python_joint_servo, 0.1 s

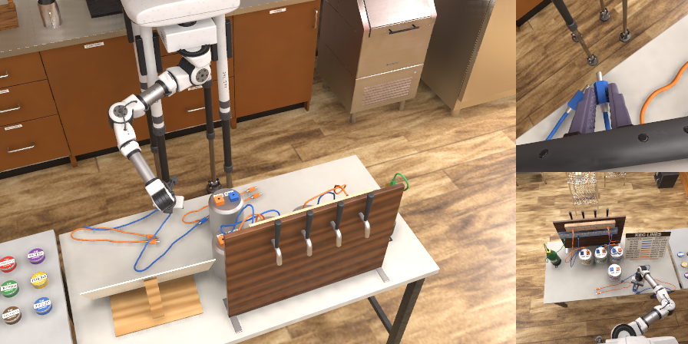R joints 73 85 -114 88 -71 97 -141, 572 -215 786, -58 23 -78, 41 91 -3, 17. Torso joints 677. Base. Camera 2066 -445 2450, -66 26 -71, 36 93 1
arm.servo_j([1.268, 1.483, -1.992, 1.535, -1.242, 1.687, -2.469])
arm.gripper.move(0.017)
torso.move(0.677)
base.move(0.000, 0.000, 0.000)

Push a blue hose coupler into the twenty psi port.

arm.servo_j([1.316, 1.558, -1.938, 1.657, -1.268, 1.613, -2.338])
arm.gripper.move(0.000)
